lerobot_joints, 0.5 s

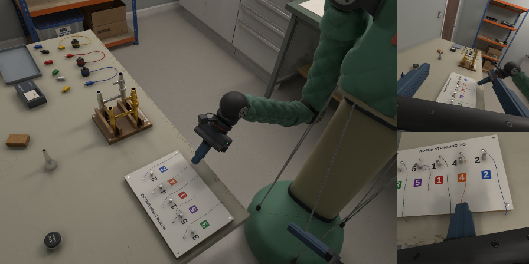R joints -13 -4 13 134 7 -79 170, 560 -329 922, 66 -3 -75, -5 -100 0, 0. L joints 27 16 -17 103 99 -76 129, 748 15 1170, -4 -100 -9, -100 3 5, 110. Torso joints 845. Camera 1009 15 1684, -53 -41 -74, -69 72 9
{"right_j1.pos": -13.4, "right_j2.pos": -4.1, "right_j3.pos": 13.0, "right_j4.pos": 134.2, "right_j5.pos": 6.7, "right_j6.pos": -79.0, "right_j7.pos": 170.0, "right_grip.pos": 0, "left_j1.pos": 27.5, "left_j2.pos": 15.7, "left_j3.pos": -16.6, "left_j4.pos": 102.6, "left_j5.pos": 99.3, "left_j6.pos": -75.6, "left_j7.pos": 129.2, "left_grip.pos": 100, "t1.pos": 845.2}

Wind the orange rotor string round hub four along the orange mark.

{"right_j1.pos": -12.8, "right_j2.pos": -4.9, "right_j3.pos": 13.2, "right_j4.pos": 134.7, "right_j5.pos": 6.8, "right_j6.pos": -79.3, "right_j7.pos": 168.6, "right_grip.pos": 0, "left_j1.pos": 27.5, "left_j2.pos": 15.7, "left_j3.pos": -16.6, "left_j4.pos": 102.7, "left_j5.pos": 99.3, "left_j6.pos": -75.6, "left_j7.pos": 129.3, "left_grip.pos": 100, "t1.pos": 844.7}
